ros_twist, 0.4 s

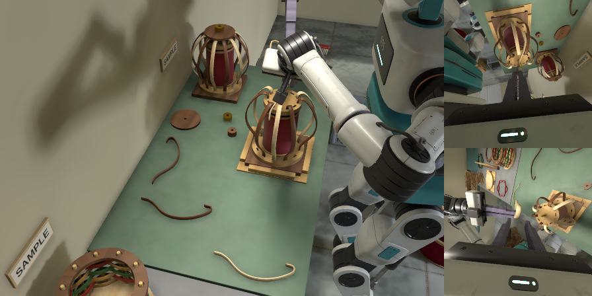R 376 -11 396, -5 70 -71, 0 -71 -71, 39. L 368 80 327, 0 -68 -74, 99 -11 9, 4. Base. Camera 412 1019 958, 10 -73 -68, -99 -13 -1

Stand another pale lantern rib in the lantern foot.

right_twist: {linear: {x: -0.001, y: 0.090, z: -0.087}, angular: {x: 0.02, y: 0.01, z: 0.01}}
right_gripper: {position: 0.039}
left_twist: {linear: {x: 0.000, y: -0.035, z: 0.007}, angular: {x: -0.07, y: 0.10, z: 0.10}}
left_gripper: {position: 0.000}
cmd_vel: {linear: {x: 0.000, y: 0.000}, angular: {z: 0.000}}
